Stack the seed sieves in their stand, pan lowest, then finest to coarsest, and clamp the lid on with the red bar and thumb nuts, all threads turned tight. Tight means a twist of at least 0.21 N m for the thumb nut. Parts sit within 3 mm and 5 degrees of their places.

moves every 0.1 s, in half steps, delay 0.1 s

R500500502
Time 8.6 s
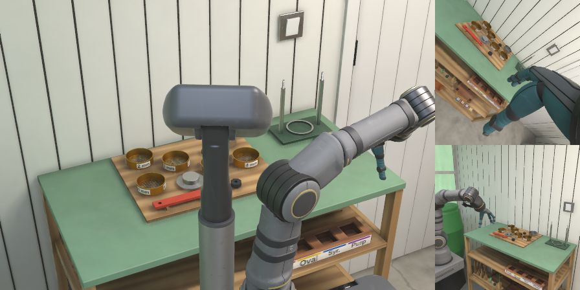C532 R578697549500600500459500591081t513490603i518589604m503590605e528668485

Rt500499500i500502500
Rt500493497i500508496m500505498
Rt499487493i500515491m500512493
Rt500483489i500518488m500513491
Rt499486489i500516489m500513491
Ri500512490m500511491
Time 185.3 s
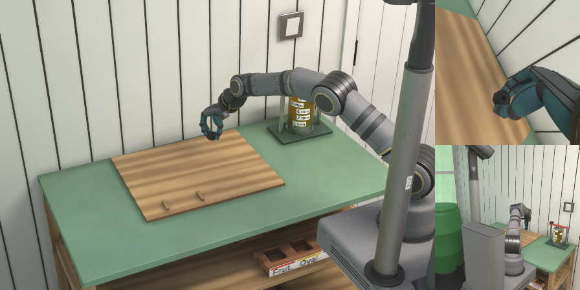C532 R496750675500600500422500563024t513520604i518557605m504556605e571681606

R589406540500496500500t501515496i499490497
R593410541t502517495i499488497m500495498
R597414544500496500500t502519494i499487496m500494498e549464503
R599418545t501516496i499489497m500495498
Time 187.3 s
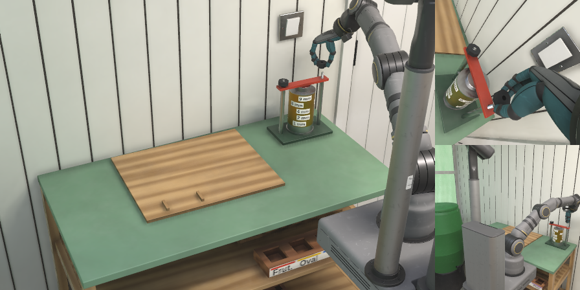C532 R578717716500600500417500555024t512520604i518557605m504556605e606680627

hold
Ri499490497
hold
hold
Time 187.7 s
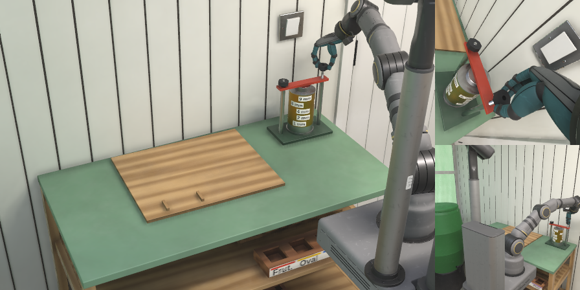C532 R578718716500600500417500555024t512520604i518557606m503556606e606680627

R500500500
R502504500
R502508500
R502510500
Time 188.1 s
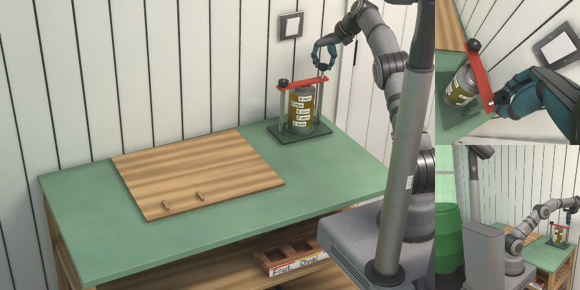C532 R578719716500600500417500555024t512520604i518557605m503556606e606680627

R500512500
R500514500
R500514500
R500514500
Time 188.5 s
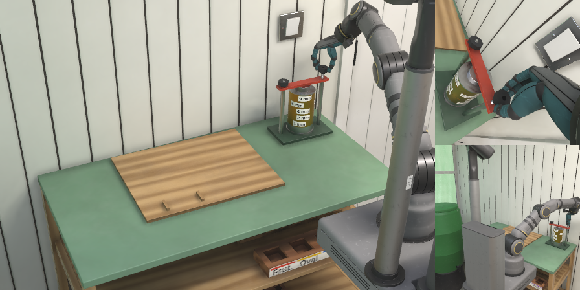C532 R578721716500600500417500555024t512520604i518557605m503556606e606680626

R500512500
R500510500
R500508500
hold
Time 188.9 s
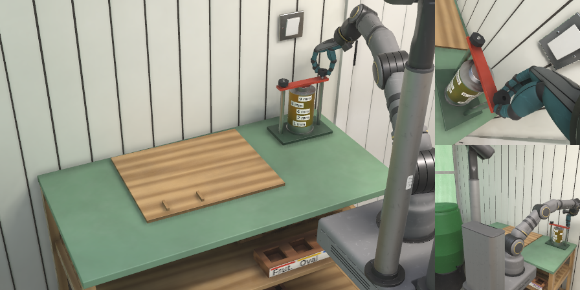C532 R578723716500600500417500555024t512520604i518557605m503556606e606680626

R502502500
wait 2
R502502500500516500500t501514496
R502502500500538500500t501515496i500489497
R502502500500570500500t501516496e462454451
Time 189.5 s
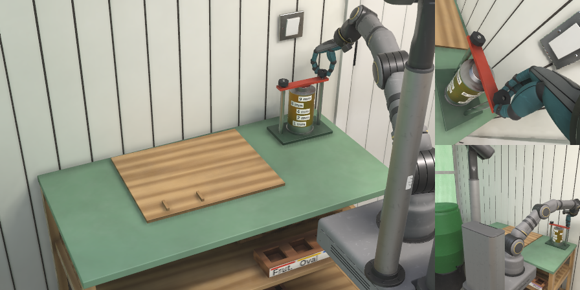C532 R578724716500600500422500562024t512520604i518557605m503556605e605677624

R502502500500594500500t501515496
R502502500500610500500t502514496
R502502500500616500500i499490497
R502502500500616500500t502513497
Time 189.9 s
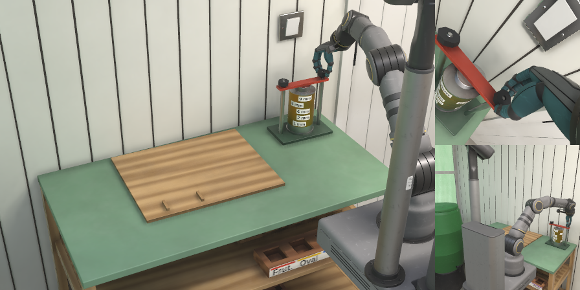C532 R578724716500600499463500593024t512520604i518557605m503556605e595671615

R500502500500616498500
R500500500500618498500
R500500500500618498500
R500500500500612498500
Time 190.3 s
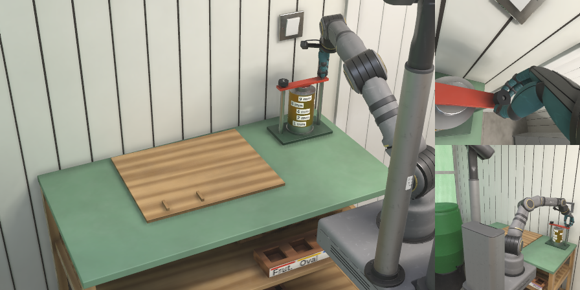C532 R578724716499600499531501595024t512520604i518557605m503556605e581678614

R500500500500604498500
R500502500500580498500
R500502498500548498500
hold
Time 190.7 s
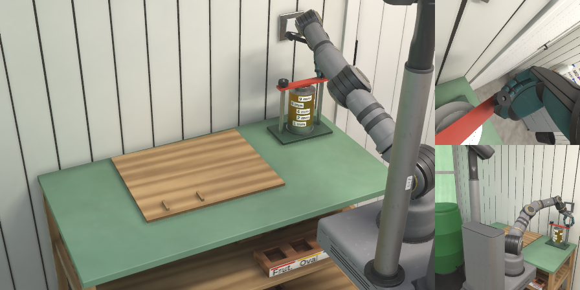C532 R578724716499600500579500561024t511520604i518557605m503556605e580692624

hold
Rt503512497i499492498m500497499
Rt503514497i499491498m500496499
R500500500500498500500t501507499i499495499m500498499
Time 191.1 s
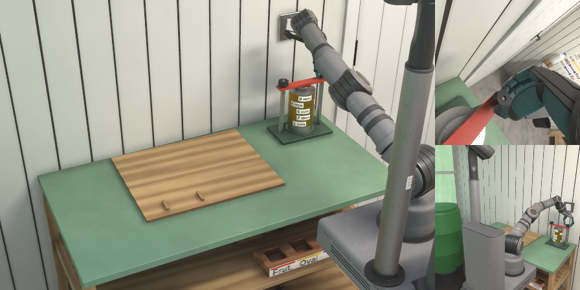C532 R578724716500600500581500559024t513520604i518557605m503556605e581693625

R500500500500496500500t499500500i500499500m501500500
R500500500500488500500t499499500i501500500m500501500
R500500500500480500500t499498500i500501500m500502500
R500500502500454500500t500498500i500502500m500502500
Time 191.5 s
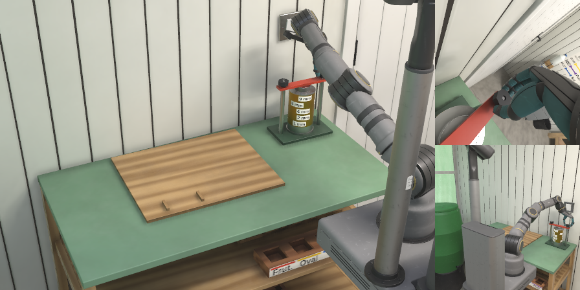C532 R578724716500600500578500562027t512518604i518559606m503557606e579690622

R502500502500418500500t500497500i500502500m500503500e492428437
R502500500500388500500t500494500i500507500m500509500
R502500498500374500500t500496500
R502500498502370500500m500505500
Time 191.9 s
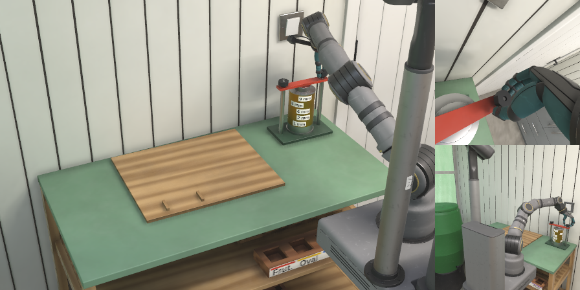C532 R578724716500600499530501596039t512513604i518565606m503565606e582677613

R500498500502368502500t501499500
R500496502502368502500
R500492502502366502500
R502492502503372503500
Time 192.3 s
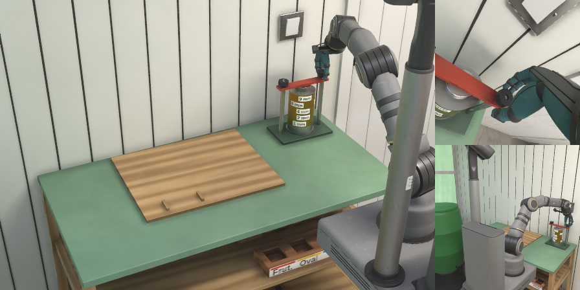C532 R577725716501600498462502592041t513513604i518566606m503566606e598672617

R503494503503386505500
R503496503501398504500
R504498501499426504500
R504500499500458502500
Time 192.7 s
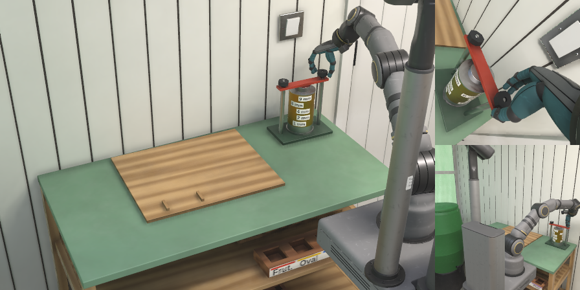C532 R577724716501600501412500548041t513513604i518566606m503566606e607685630

hold
R502498498
hold
hold
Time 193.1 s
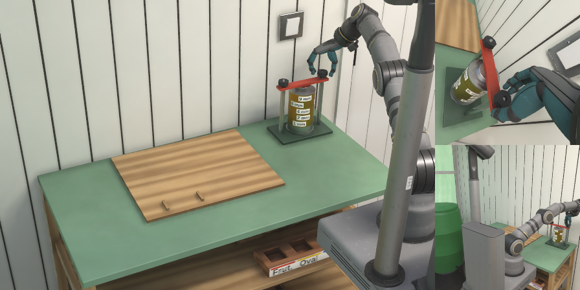C532 R578724716500600501407500537041t513513604i518566606m503566606e608688632

R502500500498502500500t500501500i500498500m500498500
R502500500498506500500t500507500i500493500m500492500
R502500500500516500500t500512500i500488500m500487500
R500498500500530500500t500512500i500487500m500487500
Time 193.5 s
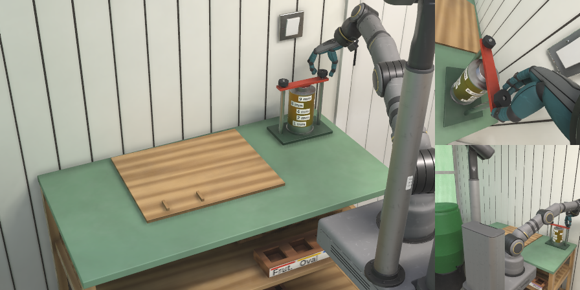C532 R578724716500600500409500540029t513518604i518560606m503559606e608687631

R500498500500564500500t500505500i500493499m500494499
R500500500500598500500t501503499i499496498m500498498e452414422
R502500498500622500500t502509498i499494498m500498498
R502500498500632500500t503515496i499492498m500496498
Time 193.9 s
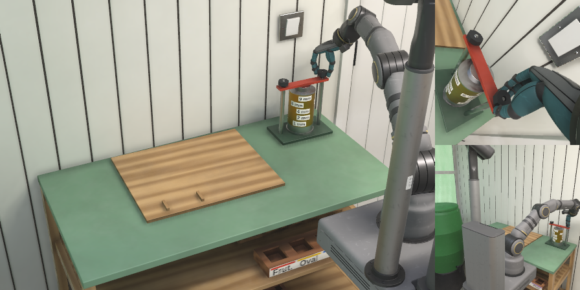C532 R577724716500600499439501579025t512519605i518557605m503556605e601674620

R502498498502632500500t503515496i499491498
R502498500502632498500
R502496500502634498500t503512497i499490497m501495498
R500496502503632497500
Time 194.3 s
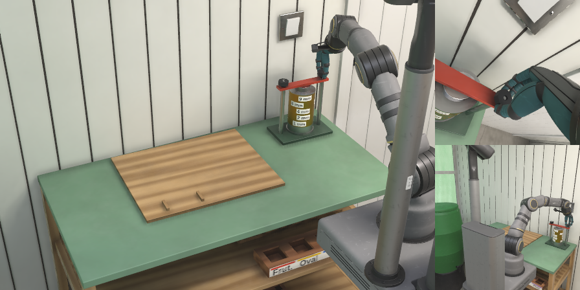C532 R578724716499600498504502600024t512521604i518558606m503556605e586674613

R500494502503620497500
R500494502503604497500
R500496502500590498500
R500496500500560498500
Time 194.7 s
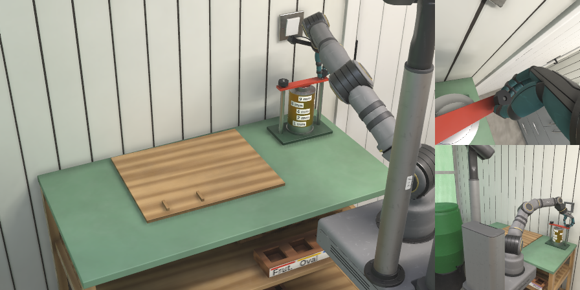C532 R578724717499600500572501570024t511519604i518556605m503556605e579688621

R500498498500532498500
Rt505514497i500492498m500496499
hold
Rt504512497i499493498m500497499
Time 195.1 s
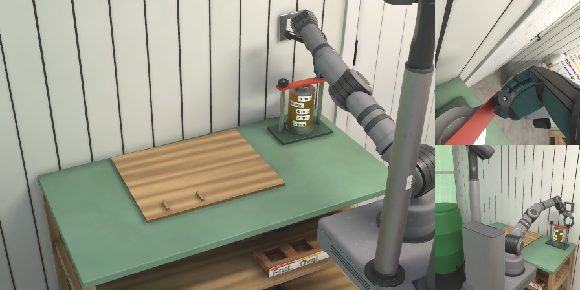C532 R578724716500600500581500559024t512520604i518557605m503556605e581693625

Rt503509498i499494499m500497499
R500496500500496500500t501503500i500498500m500499500
R500496500500492500500t500499500i501500500m500501500
R500498500500484500500t500499500i500501500m500501500
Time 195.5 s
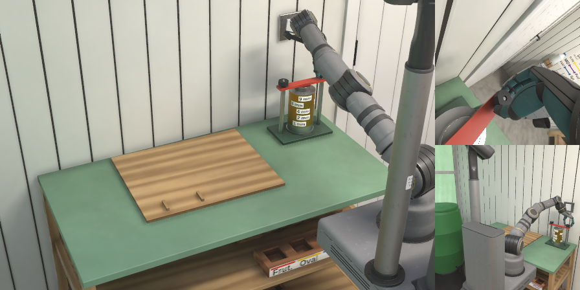C532 R578724716500600500580500560026t512519605i518558606m503556606e580692624

R500498500500470500500t500498500i500502500m500502500
R500498500500436502500t500498500m500502500
R500498500500402502500t500495500i500505500m500507500e502416435
R500502498500380500500t501494500i500507500m500508500
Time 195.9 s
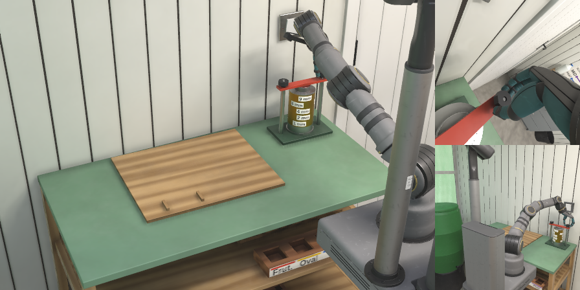C532 R578724717499600499555501583032t512516605i518561606m503560606e579683616

R502502498500370500500t501496500
R502502498500368500500t501499500
R502498500502368500500
R500494500503368503500
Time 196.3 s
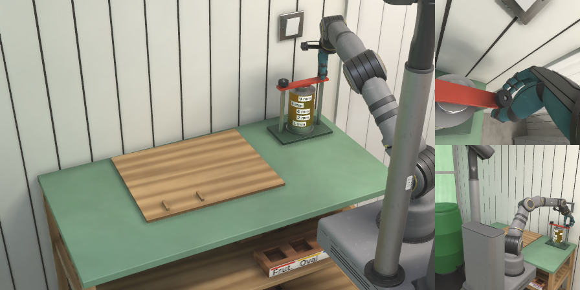C532 R578725716500600498490502600041t513512605i518566606m503566606e592672614

R500492502503368503500
R502494502501378504500
R503496503499390504500
R504498501499410504500
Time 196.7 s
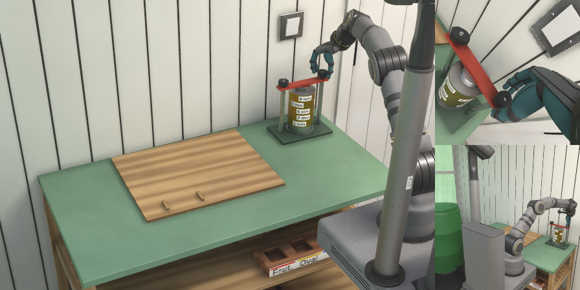C532 R577724716501600500424501565041t513513605i518566606m503566606e605679625

R506500499500442502500
hold
R502500498500492502500
hold
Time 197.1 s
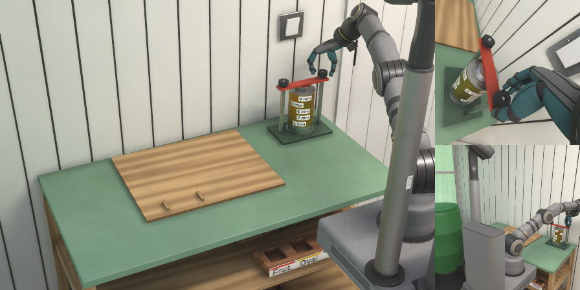C532 R578724716500600500407500537041t513513605i518566606m503566606e608688632

hold
R500500498500504500500t500505500i500495500m500495500
R500500498500508500500t500510500i500489500m500489500
R500498498500516500500t500513500i500486500m500487500
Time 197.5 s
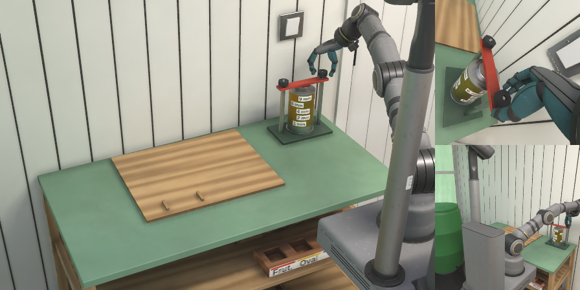C532 R578724716500600500407500538036t513515605i518564606m503564606e608687631

R500498500500530500500t500512499i500489499m500487499
R500498500500562500500t500501499i499496499m501498499
R500500500498596500500t501507498i499494498m501498498
R502500498500620500500t502514496i499491497m501498498e436426418
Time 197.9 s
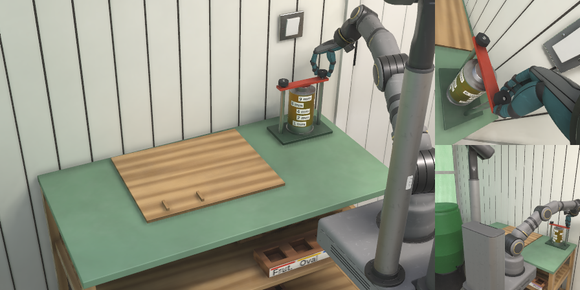C532 R577724716500600499425500566026t511518605i518556606m503556606e605677623

R502500498500630500500t503518496i499489497m500495498
R502500498500632498500t504516496
R502498500500632498500
R500498500502632498500i499488496
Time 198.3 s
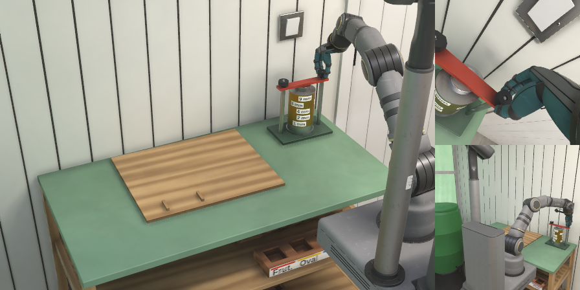C532 R578724716499600498493502600024t512520604i518557606m503556605e590672613

R500496500502630498500i499487496
R500496500503622497500
R500496502501610496500
R500498500501590496500
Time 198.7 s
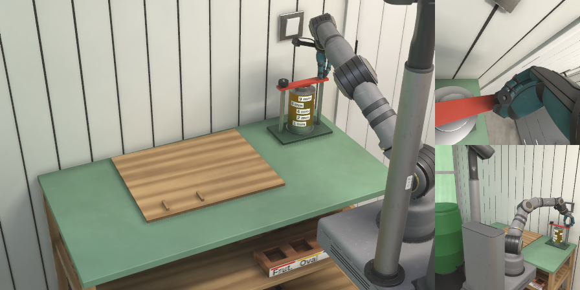C532 R578724716499600499556501583024t513520604i518557606m503555605e578684617

R500498498500556498500
R500498498
hold
hold
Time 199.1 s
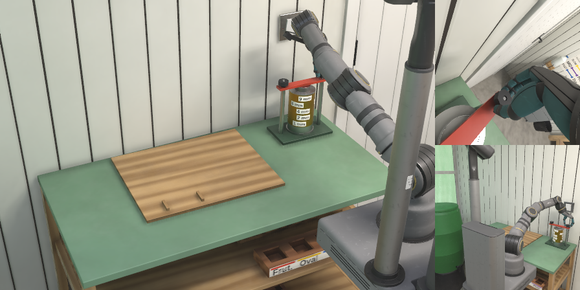C532 R578724716500600500579500561024t512519604i518556606m503555605e580692624

hold
hold
R500498498500498500500t502513497i500490497m500496499
R500498498500494500500t501505499i500496499m500499499
R500496500500484500500t500499500i499500500m500501500
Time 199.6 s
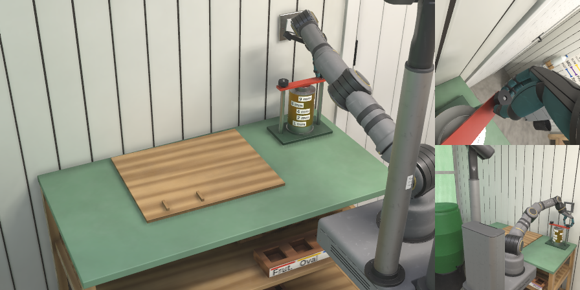C532 R578724716500600500579500562024t513519604i518557606m503556605e580691623

R500496500500470500500i499501500m500501500
R500496500500436500500t500498500i500501500m500502500
R500500498500404500500t500498500i500502500m500502500
R500502498500380500500t500496500i500505500m500505500
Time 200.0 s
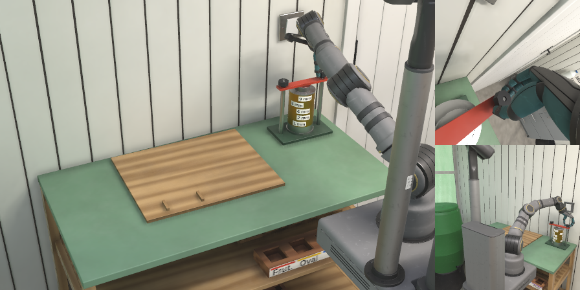C532 R578724716500600499554501584029t513517605i518559606m503558606e579682616

R500504498500372500500t500494500i500509499m501510500e572422471
R500500500502370500500t500496500m501507500
R502498500502370502500t500498500i500503500
R502494500502368502500
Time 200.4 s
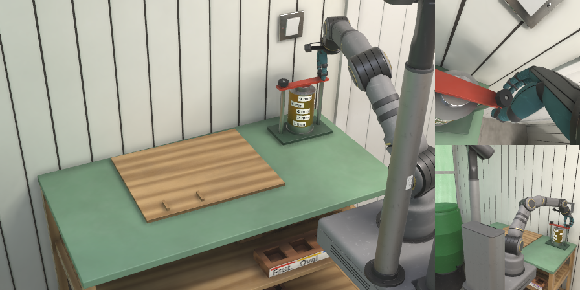C532 R577725716501600499480501598042t512512605i517567605m504566606e593671614

R502494500502370502500i500499500
R502494502501378504500
R502496502499390504500
R504498501499410504500
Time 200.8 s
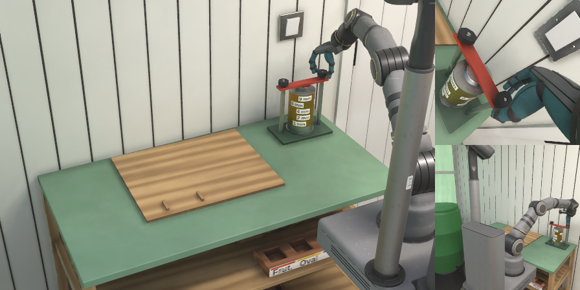C532 R577724716501600500415501552042t512512605i517566605m504566606e605678625

R506500499499444504500
hold
hold
hold
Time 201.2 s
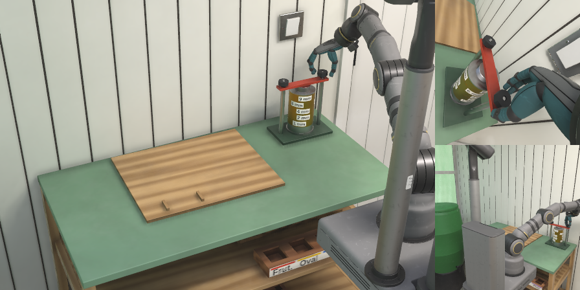C532 R578724716500600500407500537042t512512605i517566605m504566606e608687632

hold
R500500500500502500500t500505500i500496500m500495500
R500500500500506500500t500510500i500490500m500489500
R500498500500516500500t500512500i500488500m500487500
R500498500500530500500t500511500i500488500m500487500
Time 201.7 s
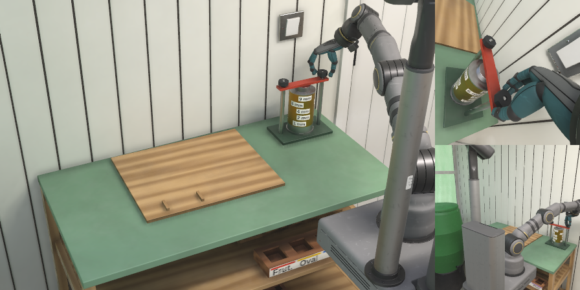C532 R578724716500600500408500539029t512518605i517560606m504559606e608686631

R500498500500564500500t500501499i500498499m500499499
R502500500498598498500t501507498i500497498m500499498e453418424
R502500498498620498500t502513496i500495497m500498497
R502500498500628500500t503515496i499492498m500495498
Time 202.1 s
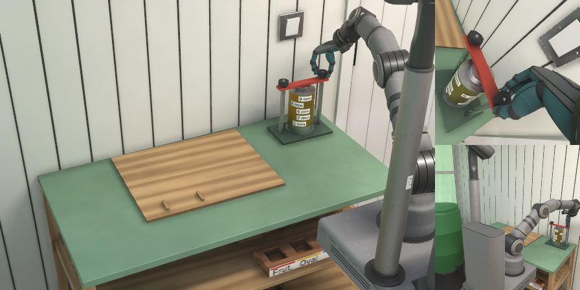C532 R577724716500600499431501573026t512519605i518558605m504557606e601673620

R504498501502632500500
R502498500502632498500i499491498m500493498
R502498500502632498500t501512497i500490498
R502496502503630497500
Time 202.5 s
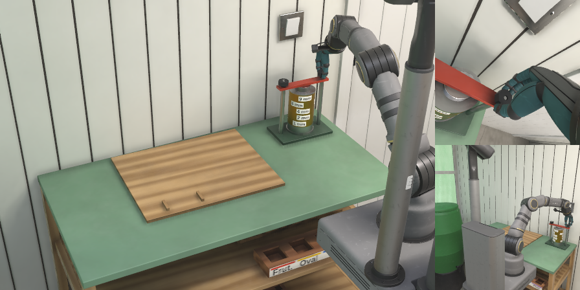C532 R578725716499600499503501600024t514521604i518558605m503557605e586673613

R502496500503622497500
R502496502501612496500
R500496500500590498500
R502498498500556498500
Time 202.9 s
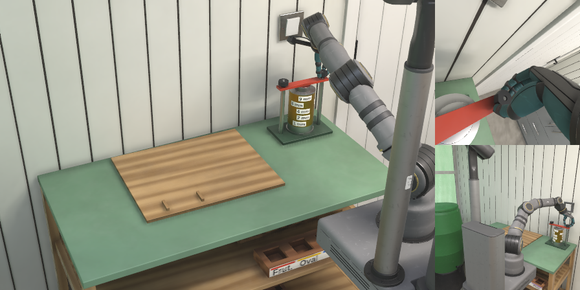C532 R578724717499600500568501573024t513520604i518557605m503556605e579688621

hold
hold
hold
hold
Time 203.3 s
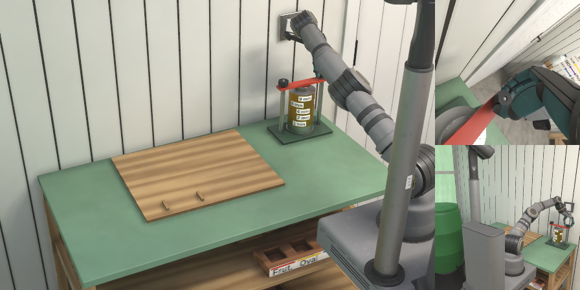C532 R578724716500600500580500560024t513520604i518557605m503556605e580692624

R500498498500496502500t501508499i499496499m500497499
R500498498500492502500t500501500i500499500m500499500
R500498498500484500500t500499500i500501500m500501500
R500498498500470500500t500498500i500501500m500502500
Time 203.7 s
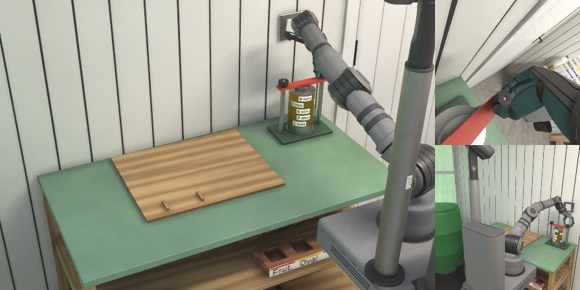C532 R578724716500600500576500565027t513518605i518558606m503558606e580690623

R500496500500436500500t500498500i500502500m500502500e487442446
R502498500500402500500t500497500i500502500m500503500
R502500498500380500500t500494500i500507500m500508500
R502502498500370500500t500496500
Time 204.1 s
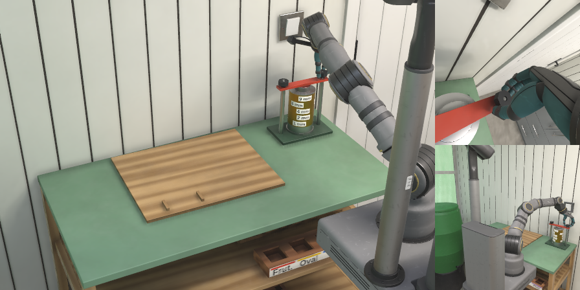C532 R578725716500600499528501596037t513514605i518563606m503564606e581678614

R500500498502368502500
R500496500502368502500
R500494500502368502500i499500500
R500492502503370503500
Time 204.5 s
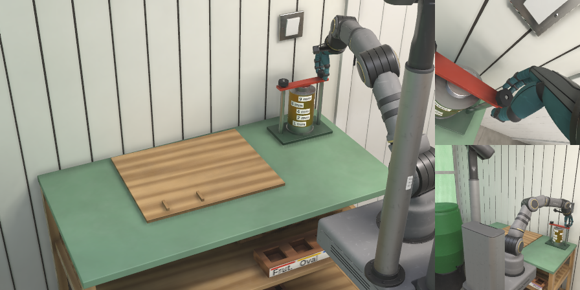C532 R577725716502600499451502587041t513513605i518566606m503567606e597671616

R502494502503380505500
R502496502501392504500
R503498503499410504500
R504500501500440502500
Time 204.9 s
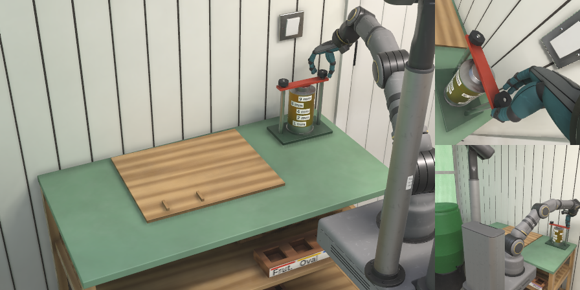C532 R577724716501600500409500542041t513513605i517566606m503567606e607683629

hold
hold
hold
hold
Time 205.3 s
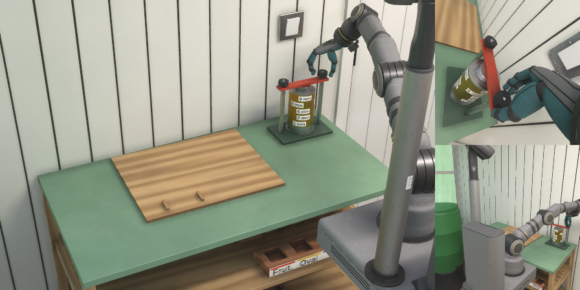C532 R578724716500600501406500535041t513513605i517566606m503567606e608689632

R502500498498504502500t500504500i500496500m500496500
R502500498498508502500t500509500i500490500m500490500
R502498498500516500500t500512500i500487500m500487500
R500498500500530500500t500512500i500487500m500487500
R500498500500562498500t500502500i500496499m500498499
